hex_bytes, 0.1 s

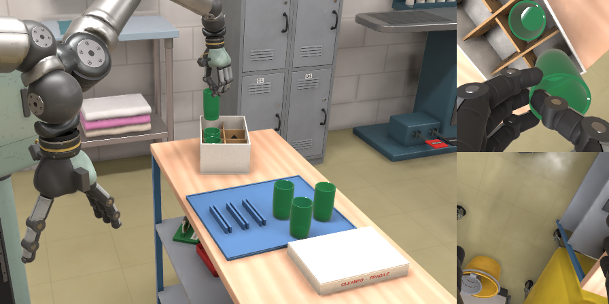R -240 517 745, 0 100 0, 66 0 75, 126, tips 0 -75 145, 23 74 147, 0 74 147, -23 74 147. L -17 614 1706, 7 100 -5, -82 9 57, 0, tips 0 6 143, 23 -1 144, 0 -8 146, -23 1 143. Base. Camera 1569, 1 44 90, 100 -3 0

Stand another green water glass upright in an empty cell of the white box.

7FB8038028008008000008008008008008008008008008008008008007FF808882800800800FFF800800800800800800800800800800800800800800800
